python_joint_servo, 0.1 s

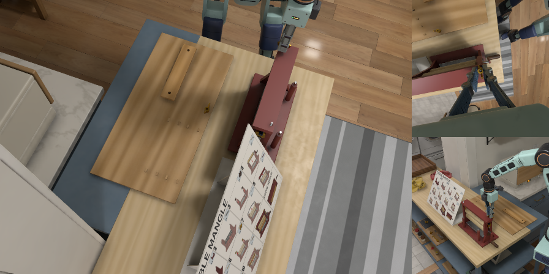R joints -23 15 -14 111 4 55 -71, 451 77 233, 0 -1 -100, -98 22 0, 15. Torso joints 436. Base. Camera 1169 -136 1108, -42 2 -91, -8 100 5
arm.servo_j([-0.394, 0.270, -0.241, 1.932, 0.071, 0.954, -1.234])
arm.gripper.move(0.015)
torso.move(0.436)
base.move(0.000, 0.000, 0.000)

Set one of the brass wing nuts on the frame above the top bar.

arm.servo_j([-0.449, 0.279, -0.305, 1.930, 0.092, 0.952, -0.794])
arm.gripper.move(0.030)
